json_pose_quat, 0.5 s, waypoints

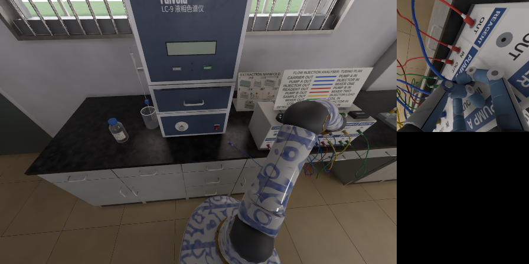R 491 -429 145, 47 -2 -88, 88 -4 47, 17, tips 0 28 101, 7 -7 123, -8 -8 122. Base. Head -5 47. Camera 16 144 746, 68 -6 -73, -9 -100 0
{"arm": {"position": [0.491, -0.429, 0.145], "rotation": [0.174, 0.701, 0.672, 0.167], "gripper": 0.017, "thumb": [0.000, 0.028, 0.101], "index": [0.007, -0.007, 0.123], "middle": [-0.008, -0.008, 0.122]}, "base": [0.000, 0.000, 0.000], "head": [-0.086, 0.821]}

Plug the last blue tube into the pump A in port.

{"arm": {"position": [0.484, -0.430, 0.143], "rotation": [0.172, 0.699, 0.674, 0.167], "gripper": 0.012, "thumb": [0.000, 0.028, 0.102], "index": [-0.008, 0.000, 0.117], "middle": [0.007, -0.001, 0.116]}, "base": [0.000, 0.000, 0.002]}
